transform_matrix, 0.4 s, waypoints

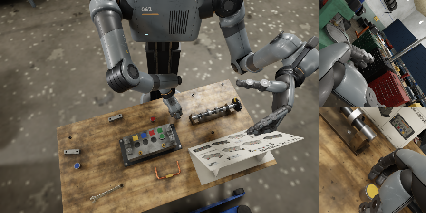R 278 60 826, 0 -1 -100, 84 54 0, 46, tips 17 16 124, 26 78 125, 6 78 125, -13 40 67. L 522 192 1411, 14 -99 -4, -99 -14 8, 96, tips 17 13 122, 29 -106 123, 6 -107 125, -18 -107 121. Base. Camera 720 -25 1819, -43 0 -90, 1 100 0
right matrix: -0.536 0.845 0.001 0.278 0.844 0.536 -0.005 0.060 -0.005 -0.002 -1.000 0.826; gripper: 0.046; thumb: 0.017 0.016 0.124; index: 0.026 0.078 0.125; middle: 0.006 0.078 0.125; ring: -0.013 0.040 0.067
left matrix: 0.084 -0.987 0.140 0.522 -0.032 -0.143 -0.989 0.192 0.996 0.079 -0.043 1.411; gripper: 0.096; thumb: 0.017 0.013 0.122; index: 0.029 -0.106 0.123; middle: 0.006 -0.107 0.125; ring: -0.018 -0.107 0.121
base: 0.000 0.000 0.000

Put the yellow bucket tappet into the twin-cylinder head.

right matrix: -0.536 0.844 0.001 0.279 0.844 0.536 -0.006 0.059 -0.006 -0.002 -1.000 0.826; gripper: 0.034; thumb: 0.017 0.022 0.124; index: 0.025 0.071 0.125; middle: 0.006 0.072 0.125
